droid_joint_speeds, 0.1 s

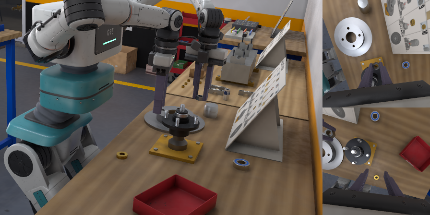R joints 126 37 -111 113 -63 82 59, 385 -142 182, -1 -1 -100, 18 -98 1, 58. L joints 132 8 -131 87 -42 68 139, 468 49 175, 0 0 -100, 100 -7 0, 23. Torso joints 308. Base. Camera 733 -1310 625, -26 90 -35, 94 31 10

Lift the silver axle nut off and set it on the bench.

[-0.12, -0.70, 0.13, -0.68, 0.15, 0.02, 0.02, 0.55, -0.44, 0.51, 0.14, 0.08, -0.64, 0.04, -0.03, 0.91, 0.001, 0.000, 0.000, 0.00]
